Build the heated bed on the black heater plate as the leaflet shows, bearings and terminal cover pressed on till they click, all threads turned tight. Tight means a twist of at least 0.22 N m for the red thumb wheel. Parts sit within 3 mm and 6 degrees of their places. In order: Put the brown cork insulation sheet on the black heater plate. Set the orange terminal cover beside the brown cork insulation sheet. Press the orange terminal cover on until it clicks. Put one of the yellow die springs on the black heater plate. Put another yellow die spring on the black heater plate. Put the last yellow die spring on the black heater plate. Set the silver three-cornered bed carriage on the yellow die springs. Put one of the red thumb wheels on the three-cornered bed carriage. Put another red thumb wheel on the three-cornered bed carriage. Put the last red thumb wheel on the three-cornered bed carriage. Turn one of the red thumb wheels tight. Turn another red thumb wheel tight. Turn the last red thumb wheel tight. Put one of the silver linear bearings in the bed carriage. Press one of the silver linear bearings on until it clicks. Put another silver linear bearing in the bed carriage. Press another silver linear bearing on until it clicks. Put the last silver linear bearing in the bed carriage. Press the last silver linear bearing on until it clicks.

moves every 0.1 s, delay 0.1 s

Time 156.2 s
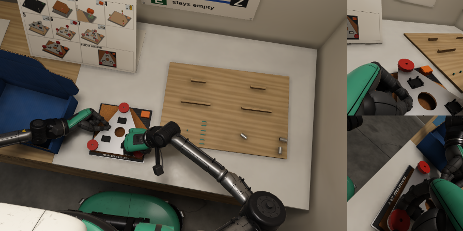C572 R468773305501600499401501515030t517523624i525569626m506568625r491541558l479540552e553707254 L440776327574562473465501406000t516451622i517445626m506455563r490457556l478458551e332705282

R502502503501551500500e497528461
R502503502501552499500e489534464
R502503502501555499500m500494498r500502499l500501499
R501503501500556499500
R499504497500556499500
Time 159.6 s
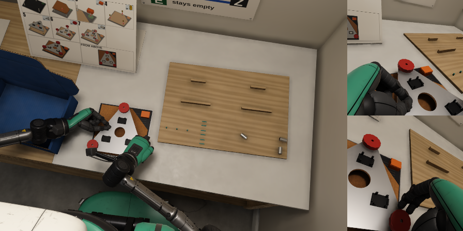C572 R469773306499600501548499588040t515518624i525573626m506573625r490543556l478542551e524742233 L440776328574562473465501406000t515452621i517446626m506455563r490457556l478458551e332705282

R500500501500499500500i499501500r500499505l500499504
R500498502498483500500m501500500r500499503l500499503
R500495502499461500500r500501505l501499506
R501493501500447500500
R501495500500443500500e555455503
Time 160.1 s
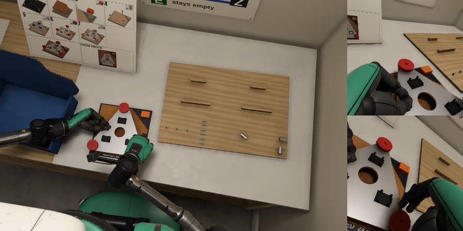C572 R468772306500600500523500597042t515518624i524575626m506575625r490541561l478539556e532738233 L440776327574562473465501406000t515451622i517445626m506455563r490457556l478458551e332705282

R501497501500443501500r500500502e547452509
R500499501499443501500
R500499501499445502500r500499501
R501499502500448502500r500499501e516466526
R501499503500450502500e508470533
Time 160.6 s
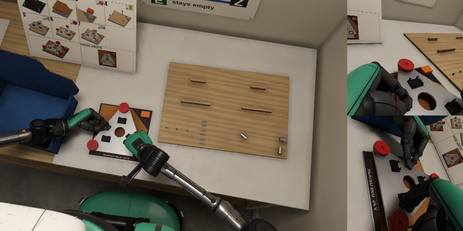C572 R468771304501600499428502569042t515519624i524575626m507575625r490541565l479539559e552717239 L440776327574562473465501406000t515451622i517445626m506455563r490457556l478458551e332705282

R502499503500449501500
R501499502499446501500
R500500501499444501500e479505537
R499500502499443501500
R500499502499443500500
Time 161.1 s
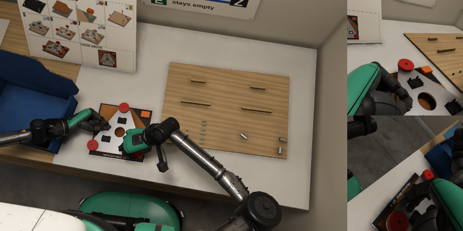C572 R468771304501600500402501480042t515519624i524575626m507575625r490540566l479539559e550710256 L440776327574562473465501406000t515451622i517445626m506455563r490457556l478458551e332704282

R500500501499442500500
R500501501499442500500e465495541
R500503502499443499500
R501506502499443499500
R500507501499451499500t500504500i500494500m500495500e472491525
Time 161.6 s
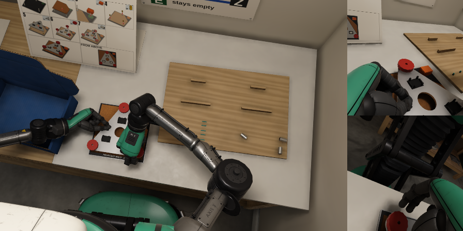C572 R469772305500600501468501405042t515519624i524575626m507575625r490540566l479539559e533710276 L440776327574562473465501406000t515451622i517445626m506455563r490457556l478458551e332705282

R500504502499472499500t500505500e484490516
Ri500493500m500495500
Rt500499500i500493500m500495500
Rt500502499i500497499m500498499
Rt501508498i499496498m500497498r500500499l500501499
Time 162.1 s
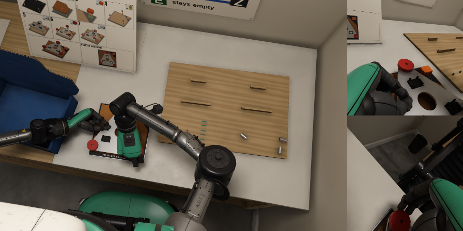C572 R469773305501600500513500401033t515521624i524569626m507570626r490540566l479539559e526708282 L440776327574562473465501406000t515451622i517445626m506455563r490457556l478458551e332705282

Rt501515497i499495498m499495498r500500497l500500497
Rt501516497i499493498l501500497
R501500502500509500500t501514497m500494498r500500497l501500497
R501500503501532500500r500500497l501501498
R502500504501551500500i499492498l500500498
